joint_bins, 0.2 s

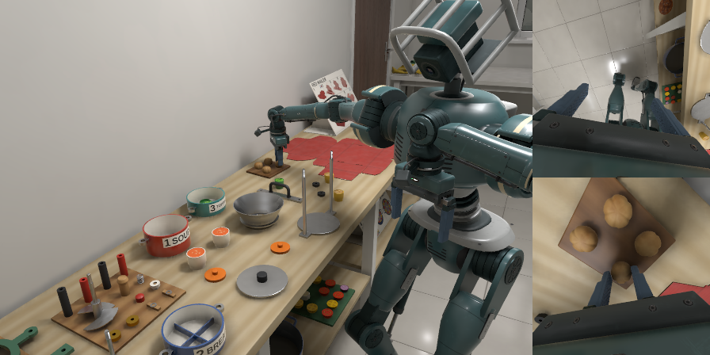R joints 114 117 -116 47 -96 80 -48, 39 -793 837, -1 0 -100, -33 -95 0, 35. L joints 103 49 -79 130 -70 100 -97, 314 161 1061, 0 0 -100, 0 -100 0, 110. Torso joints 383. Base. Camera 977 671 1526, -47 -79 -40, -85 53 -5

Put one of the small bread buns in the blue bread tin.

128 128 128 128 128 128 128 70 128 128 128 128 128 128 128 255 128 128 128 128
